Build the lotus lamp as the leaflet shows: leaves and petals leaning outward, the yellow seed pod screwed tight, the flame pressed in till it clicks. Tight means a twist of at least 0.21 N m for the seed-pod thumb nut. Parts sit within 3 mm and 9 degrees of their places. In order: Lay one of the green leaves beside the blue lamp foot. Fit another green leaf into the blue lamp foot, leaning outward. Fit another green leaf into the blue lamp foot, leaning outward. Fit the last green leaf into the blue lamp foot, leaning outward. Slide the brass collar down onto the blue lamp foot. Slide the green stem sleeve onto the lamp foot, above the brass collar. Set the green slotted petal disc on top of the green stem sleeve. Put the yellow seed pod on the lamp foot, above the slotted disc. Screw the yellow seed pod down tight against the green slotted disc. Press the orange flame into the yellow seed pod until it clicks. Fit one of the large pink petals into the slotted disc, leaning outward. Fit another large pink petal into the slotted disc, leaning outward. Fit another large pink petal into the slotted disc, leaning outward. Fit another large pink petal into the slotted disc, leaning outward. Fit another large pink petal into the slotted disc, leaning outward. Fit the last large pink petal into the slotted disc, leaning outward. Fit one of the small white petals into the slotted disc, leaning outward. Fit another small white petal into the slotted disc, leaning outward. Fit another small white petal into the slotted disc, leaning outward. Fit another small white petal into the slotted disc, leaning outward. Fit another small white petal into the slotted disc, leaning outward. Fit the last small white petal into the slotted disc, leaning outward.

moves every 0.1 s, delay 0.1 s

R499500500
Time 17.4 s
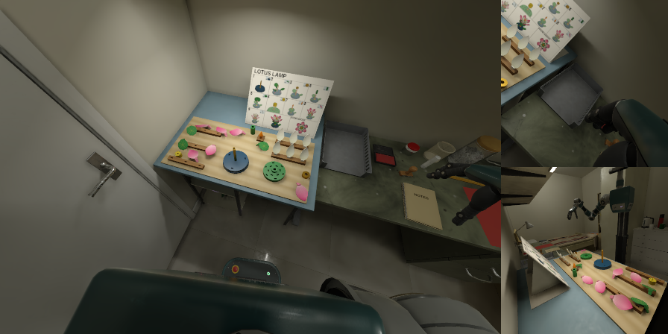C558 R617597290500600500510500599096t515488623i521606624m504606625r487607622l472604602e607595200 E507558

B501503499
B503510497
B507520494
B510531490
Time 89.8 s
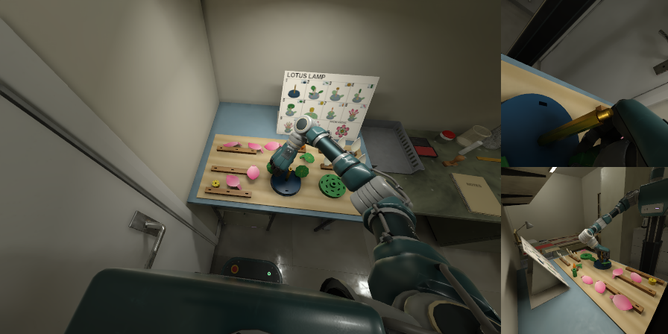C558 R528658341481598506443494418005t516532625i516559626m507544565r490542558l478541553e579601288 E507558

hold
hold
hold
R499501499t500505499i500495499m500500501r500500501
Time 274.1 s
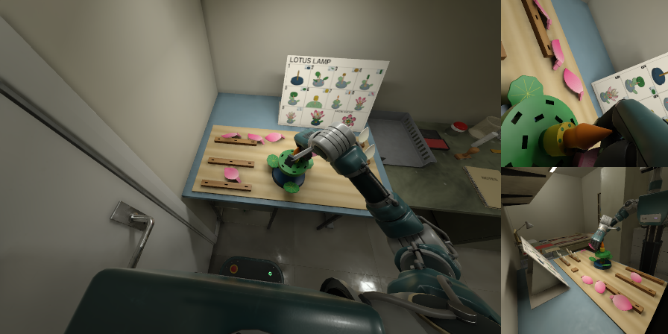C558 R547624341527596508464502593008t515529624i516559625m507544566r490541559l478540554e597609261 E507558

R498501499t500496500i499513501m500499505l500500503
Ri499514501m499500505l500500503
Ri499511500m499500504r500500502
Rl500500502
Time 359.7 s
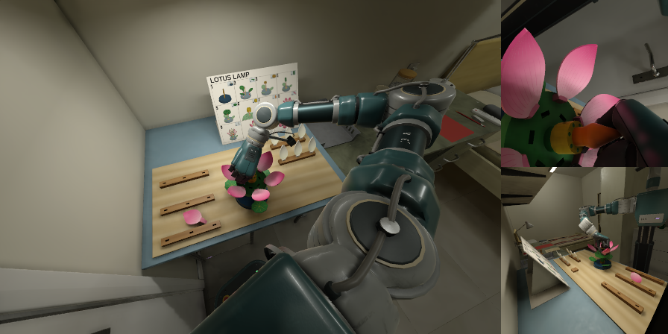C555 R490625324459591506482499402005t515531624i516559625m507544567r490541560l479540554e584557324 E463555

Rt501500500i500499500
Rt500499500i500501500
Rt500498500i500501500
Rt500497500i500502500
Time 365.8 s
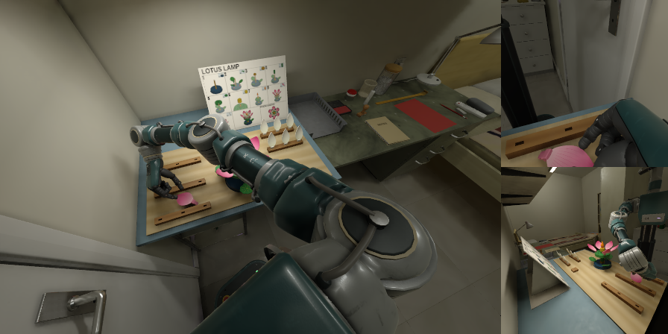C555 R432641318556581482471499404012t515528625i516566626m506544574r490540566l479539560e478576320 E463555

R501500498
hold
R502500498
R506501497
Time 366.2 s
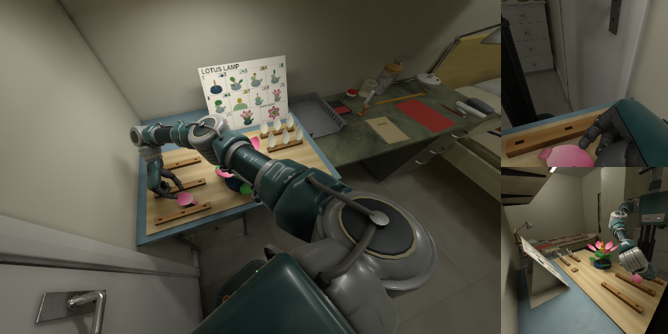C555 R432641318555581483471500404012t515528625i516566626m506544574r490540566l479539560e478576321 E463555

R513504495500501500500
R520507492500502500500
R524510490500502500500
R521512491e520502512
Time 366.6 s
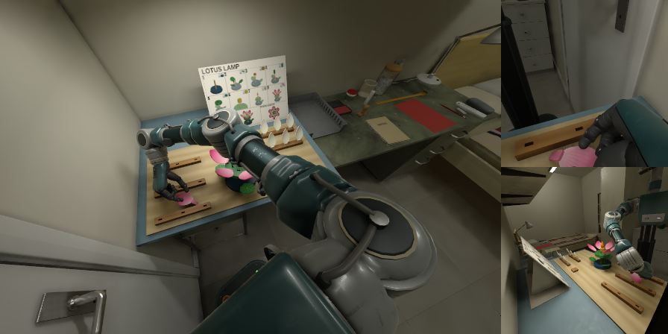C555 R438644316555581482469500405012t515528625i516566626m506544574r490540566l479539560e485576326 E463555

R514513493e511503505
R507510495e505504501
R504506497e502504499
hold
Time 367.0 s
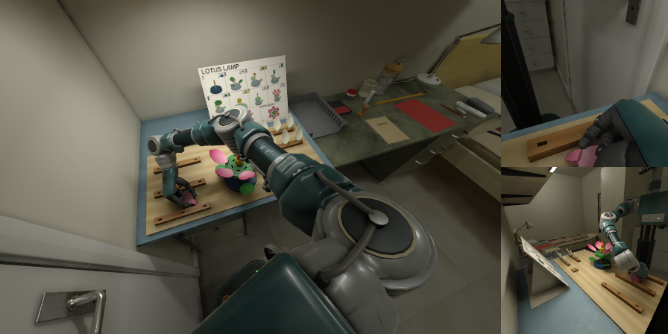C555 R443649314555581481469500405012t515528625i516566626m506544574r490540566l479539560e492577330 E463555

R501500499
hold
hold
Rt500504500i500496500
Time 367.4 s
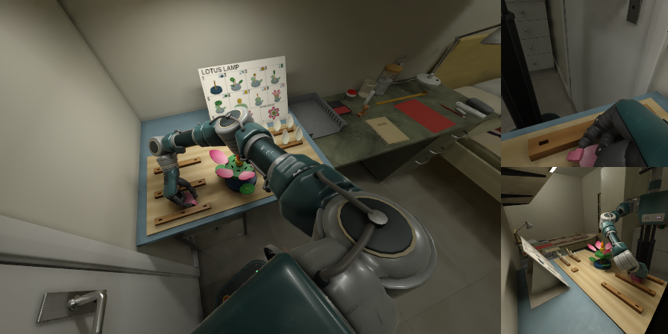C555 R444650314555581481469499405012t515528625i516566626m506544574r490540566l479539560e492577330 E463555

Rt500507500i500493500
Ri500493500
Rt500506500i501493500
Rt500505498i501494498
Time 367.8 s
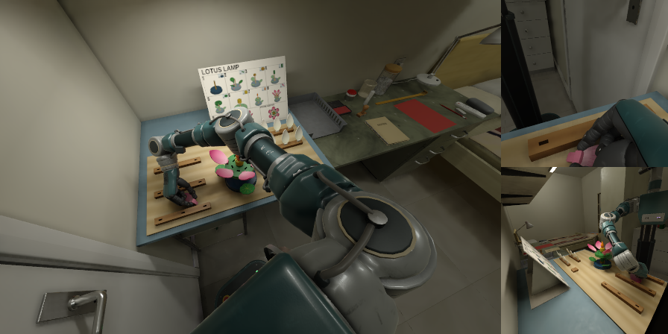C555 R444650314555581481469499405005t515532625i515561627m506544574r490540566l479539560e492577330 E463555

Rt501511496i502488495m500500498r500500498l500501498
Rt501517494i503482493m500500497r500500497l501500497
Rt501515495i502485495m500500497r500500497l501500497
Rt500510497i501490497m500500497r500500497l501500497
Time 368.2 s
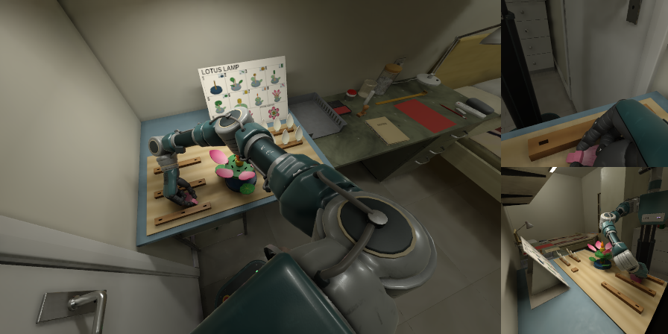C555 R444650314555581481469499405003t515533624i516559626m506544572r490540563l479539557e492577330 E463555

Rt501508498i501492498m500500497r500500497
Ri501492497m500500497r500500497l500500498
Rm500500497r500500497l500500498
Rm500500497l500501498
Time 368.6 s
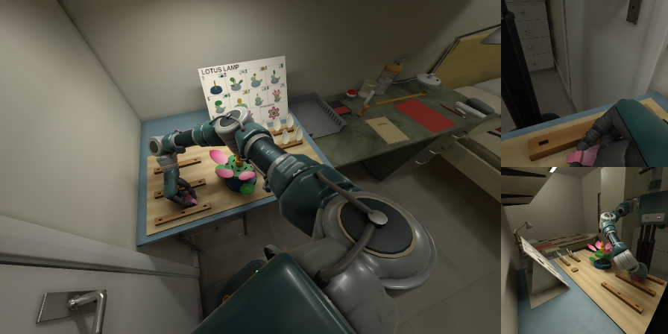C555 R444650314555581481469499405004t515533624i516560626m507544568r490540560l479539554e492577330 E463555

hold
Rm500500497r500501499l500501499
R500499498
R501494498
R501488499500501501500m500501499r499501499l500501499
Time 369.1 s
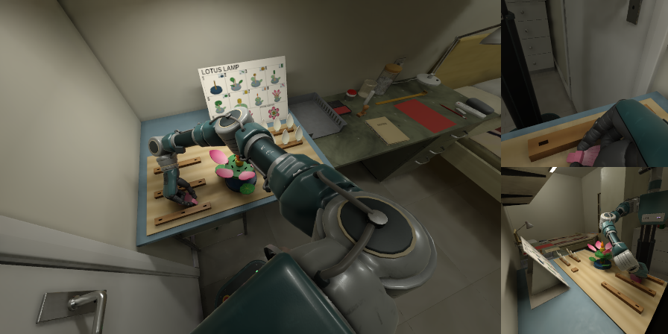C555 R444649314555581481469499405004t515533624i516560625m507544564r490541558l478541552e492577330 E463555

R502476501501504503500
R505463501503506506500e527474520
R508451503505510510500t501509497i502491497r500501499e544464524
R511443504507515513500e557460523
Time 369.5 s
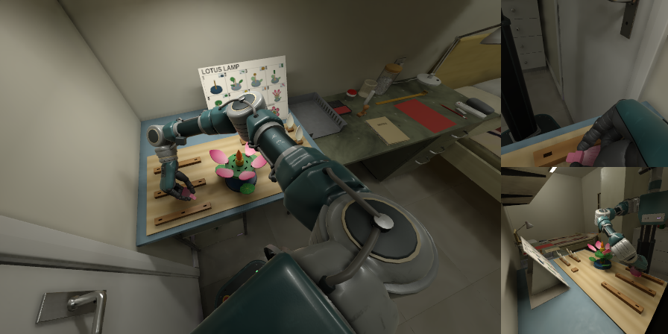C555 R445637315549585481463500407004t515533624i516560625m507545563r490542557l478542552e500570335 E463555

R514440507509518516500t501511497i502489497r500501499e565461518
R517443509511518517500t501512496i501487496e570466510
R523454514512518516500t501514496i501485495e573473502
R530468521513519515500t501508498i501490497m500500499l500500499e574483495
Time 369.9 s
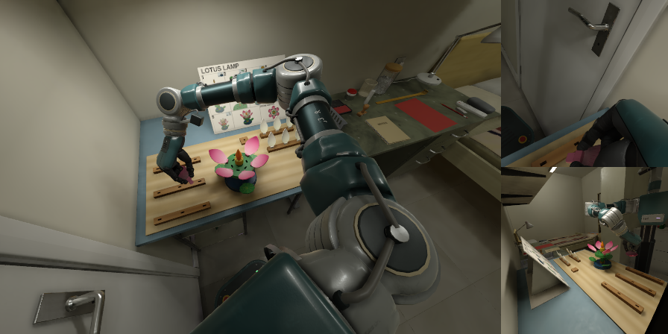C556 R450613319522596485440501420004t516534624i515560626m507545563r490543556l478542551e527553343 E463555

R539484529514519514500e577491487
R545493536515518514500t501507498i502492498
R547499537516518512500t501510497i502490497
R546502536517518511500t501511497i502488496
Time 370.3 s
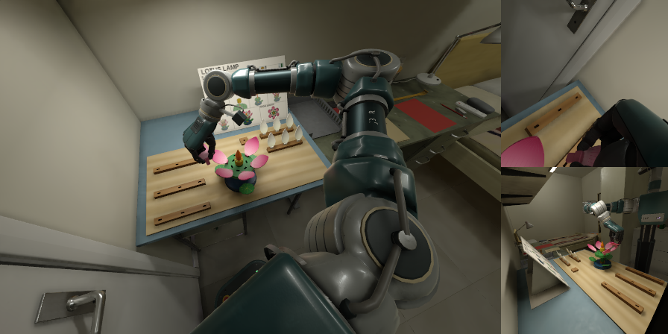C555 R466607333499600503420501440004t516533624i516560626m507545562r490543556l478542551e559548338 E463555

R542508532516517509500t501513496i502486495
R535515527515515507500t501514495i502485494
R524521519511511504500t501516495i502483494
R514524512507507502500t501517494
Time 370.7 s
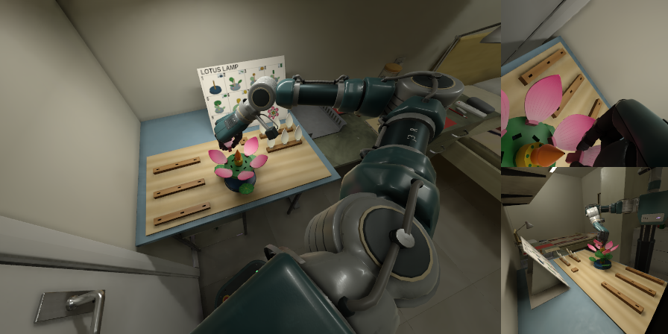C555 R482612348490596527408501461004t516534624i516559625m507545562r490543556l478542551e583553325 E463555

R506520505504503501500t501512496i502488496
R502513500t501507498i501492498
R500506498m500500501
Rl501500501
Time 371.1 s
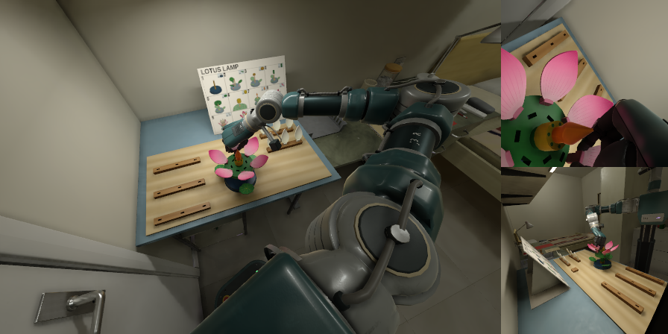C555 R485619351490594531406502465004t515534624i515560626m507545562r490543556l478542551e587554322 E463555

hold
hold
R499502498501502502500
R499504498502503504500
R500504497502502503500
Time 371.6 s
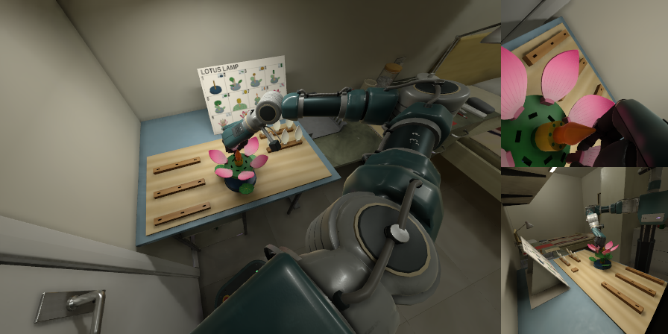C555 R484620351489594532406501466004t516534624i515560626m507545563r490543556l478542551e587555322 E463555

R500503498
R499504499
R499505499
hold
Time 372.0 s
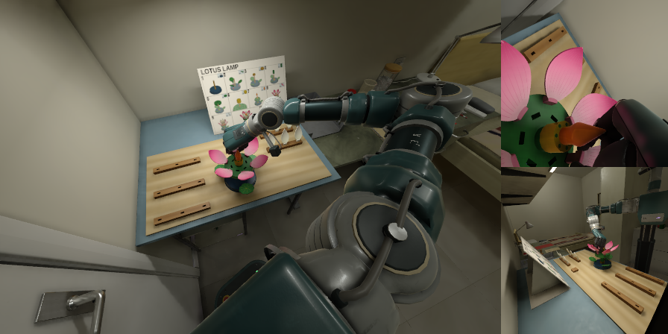C555 R484622351487593534405499467004t516534624i515560626m507545563r490543556l478542551e587555321 E463555

hold
hold
R500502498t500505499i501492498m500500501r500500501
R500504498t500504499i501494498m500499502r500500502l500499501
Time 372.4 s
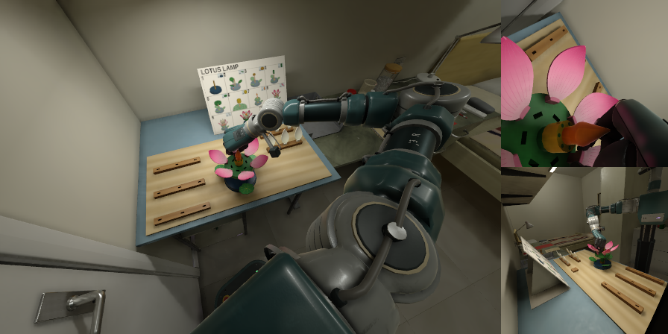C555 R484623350487593534405499467004t516534624i515560626m507545563r490543556l478542551e587555321 E463555

R500507498t500504499m500499503r500499502l500499502
R500507498m500499503r500499502l501499502
R500505498r500499502
Rm499500502l501500501
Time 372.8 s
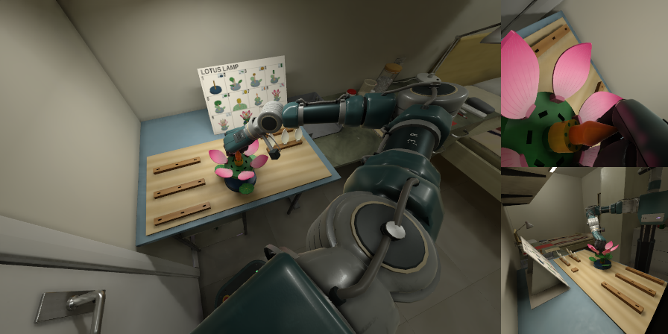C555 R484625350487593534405499467004t515533624i516560626m507544566r490542559l478541553e587556322 E463555

R500502499
hold
Rt500503499i500496499
Rt500501500i500499500
Rt500499500i500501500
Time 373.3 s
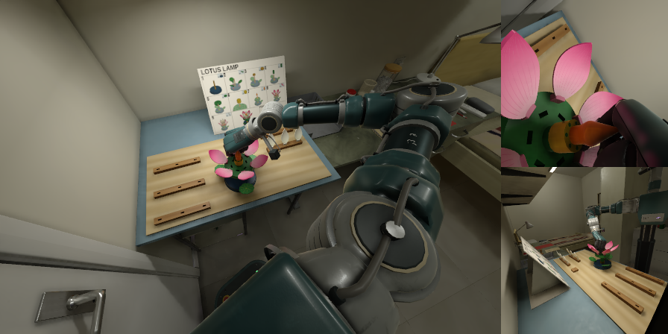C555 R484625351487593534405499467004t515533624i515560626m506544568r490541560l479540554e587556322 E463555

Rt500499500i500502500
Rt500498500i500502500
Rt500497500i499503500
Rt500493500i499507500r500500501l500500501
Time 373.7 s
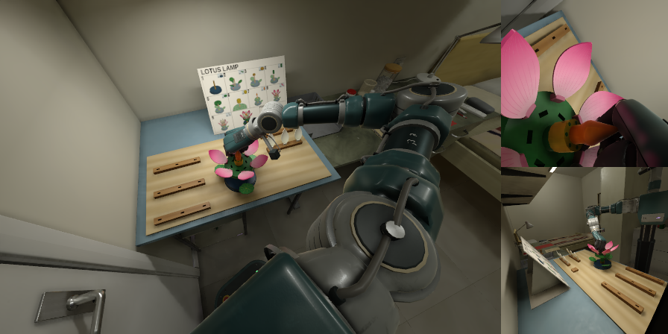C555 R484625351487593534405499467006t515532624i516561625m506544568r490541560l479540554e587556322 E463555

Rt500492500i499509500m500500502r500499503
Rt500492500i499509500m500499504r500499504l500500502
Rt501493500i500507500m500500505r500499503
Rm500500503r500500502l500500502
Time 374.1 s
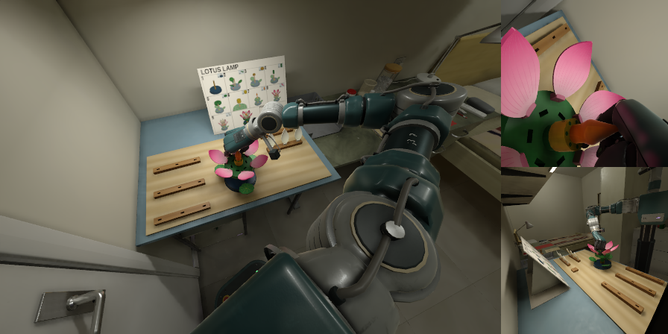C555 R484625351487593534405499468016t514525624i515569625m506543571r490540563l478540556e587556322 E463555

Rt501501500i501500500m500500502r500500502l500499503
R500500497t501506500i500496500m500500499r500501500l501499501
R501496495m500500497r500500498l501500499
R502490493r500500497
R503478492i500498500m500500497r500500497l500500498
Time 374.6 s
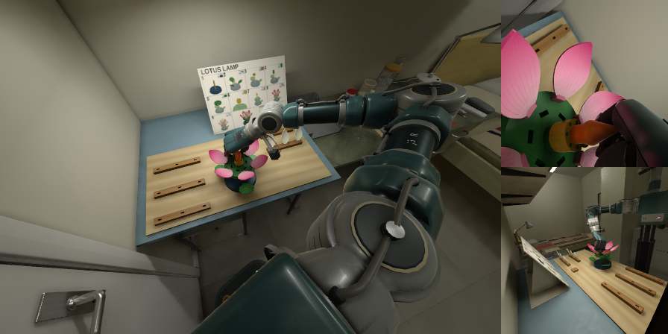C555 R485625350487593534405499467013t515528624i515568625m506543572r490541564l479540557e587556321 E463555

R506469495t500497501i500501501m500500502r500500502l500499503
R512467507m500500505r500500502l500499503
R519472522i500501500r500500502
R527483538r500500502l500500501
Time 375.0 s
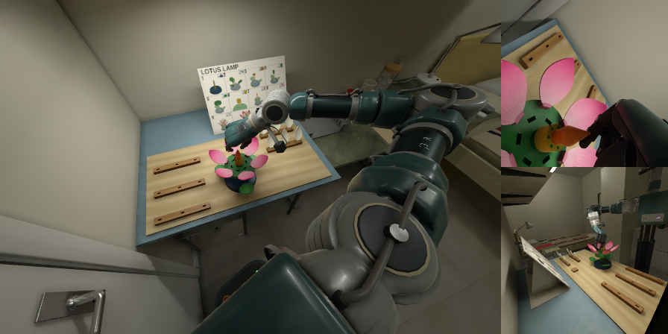C555 R488614350487593534405499467014t515527624i515568626m506543572r490540564l479539559e591554318 E463555

R533493547
R533498548
R529498544500500500500
R521499532
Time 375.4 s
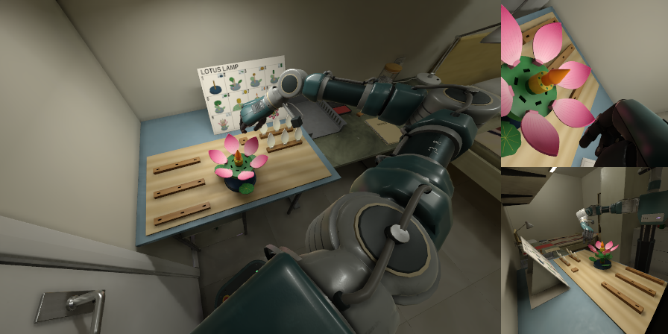C555 R500609369487593534405498467015t515526625i515568625m506543575r490540566l479539560e593554315 E463555

R513499519
R506499508
R502499501
hold
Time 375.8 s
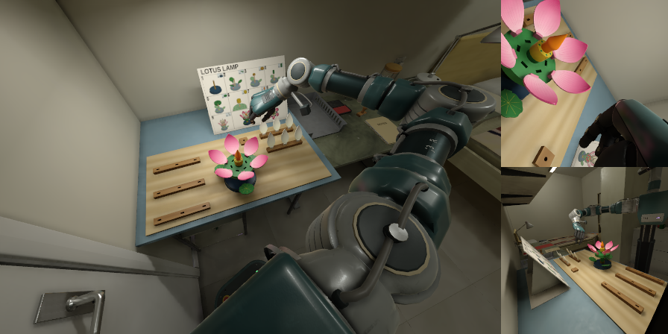C556 R507609379487593533406498467015t515526625i515568625m506543575r490540566l479539560e592554316 E463555

hold
Rt500499500i500502500
Rt500491501i500508501m499500509
Rt500480502i502521502m498513533
Rt500470500i505526501m499544547
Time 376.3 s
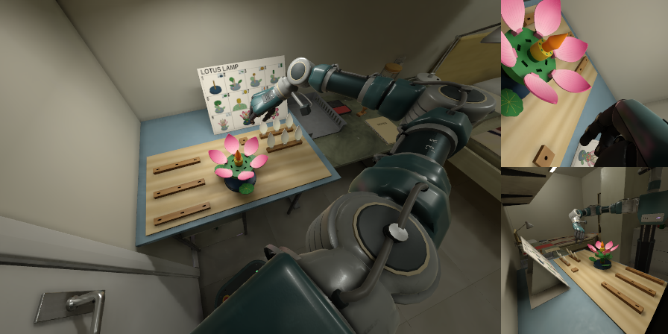C555 R507609379487593534405499467022t515521625i516574626m506543581r490540566l479539560e592554317 E463555

Rt501475498i504524498m499557537
Rt501485497i506514498m502548515
Rt500491498m502520503
Ri503504499m501509500
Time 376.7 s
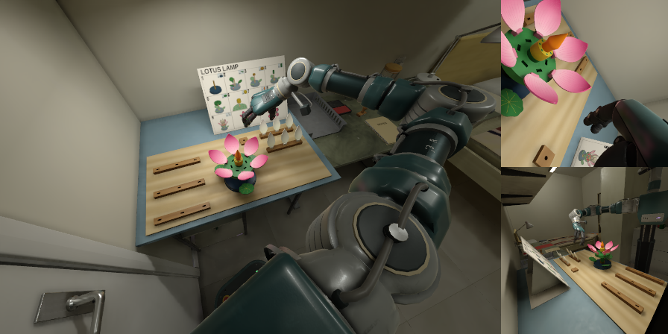C555 R507609379487593534405499467094t516492624i522602625m506601626r490540566l479539560e592554317 E463555

Ri501503499m500504499
Rm500503499
R501499500500502500500t500504501i500495500m500495499
R503500503499505499500t500510501i500488501m500489500
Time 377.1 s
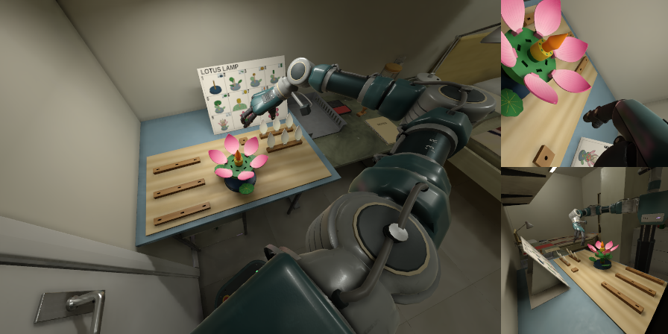C555 R507609379487593534405499468096t515488623i524605625m506606625r490540566l479539560e592554317 E463555

R508502510498512497500t500515501i500489500m500488500
R515505518497521494500t500513500m500488500
R522507527495530493500t500511500i500493499m500488500
R527508534492537492500t500512500i500489500m500488500
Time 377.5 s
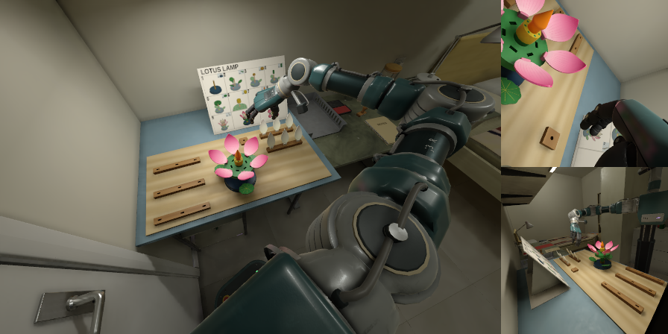C555 R512611386500595531401504490071t515505624i523592625m506591625r490540566l479539560e592554317 E463555

R531509539490541492500t500513500i500488500m500488500
R532509541489543493500t500511500i500488500m500488500
R534510542488543494500t500509500i500488500m500488500
R535510542488543496500t500509500i500488500m500488500e470498525
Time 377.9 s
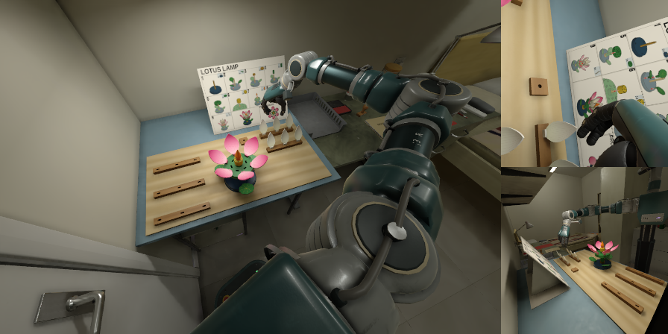C555 R526615402523597508413517547042t515519625i523576625m506575625r490540566l479539560e586554322 E463555

R534509540488542498500t500509500i500495500m500495500e466498526
R531508536489538500500t500503500i500494500m500495500
R527509530491532501500t500504500
R521511523493525501500t500503499i500497499m500497499r500500499l500500499
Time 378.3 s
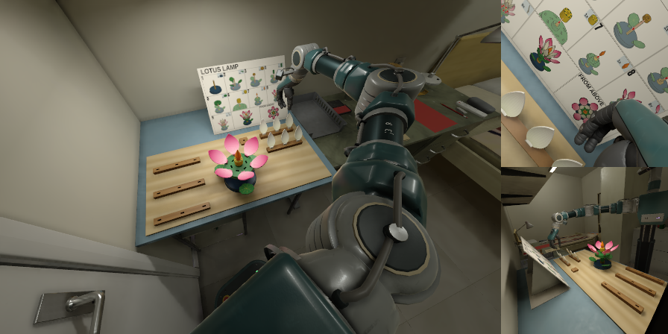C556 R540620418520595476453531583024t515527625i524566626m506566625r490540566l479539560e572554332 E463555

R514511515496517501500t500501500i500499500m500499500r499500500l501500500
R507509506499508500500t500501500r500500501
R502505500500503500500r500500501
R500502497
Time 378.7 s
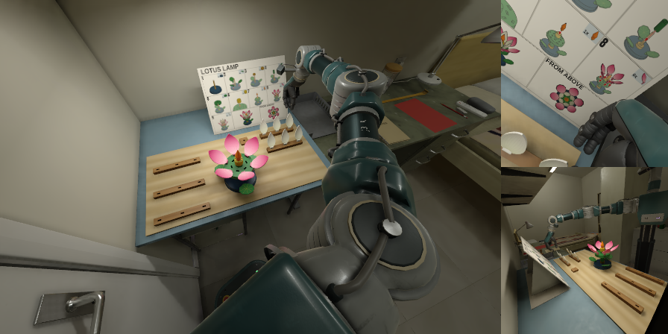C556 R546625424513594467470535589020t515529624i524565626m506564625r490540566l479539560e560558337 E463555

hold
hold
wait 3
R499497497
hold
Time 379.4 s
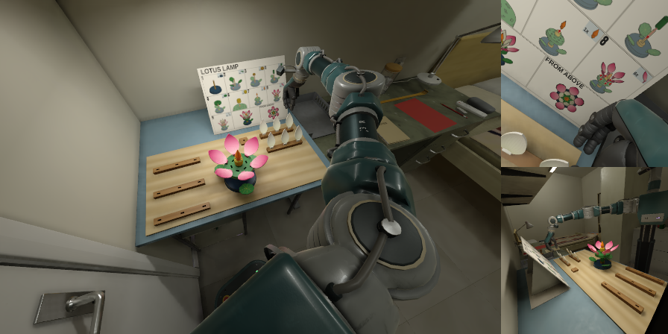C556 R546625424512594467471535589020t515529624i524564626m506564625r490540566l479539560e559558338 E463555

hold
R500499497
hold
R500501496
R500505494
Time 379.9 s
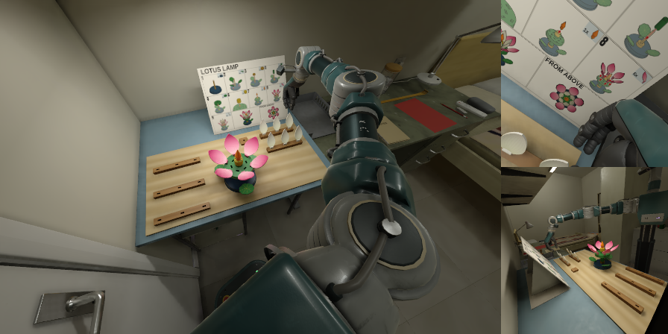C556 R545625424512594467471535589020t515529624i524564626m506564625r490540566l479539560e559558338 E463555

R501511492
R502518490
R502521489
R502518490
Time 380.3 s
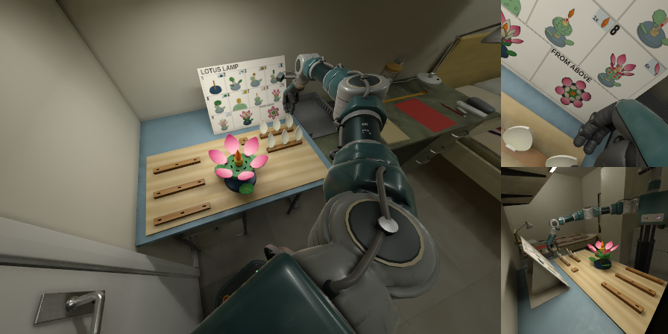C556 R546631421512594467471535589020t515529624i524564626m506564625r490540566l479539560e562560336 E463555

R501513493
R501507494
R500503496
hold
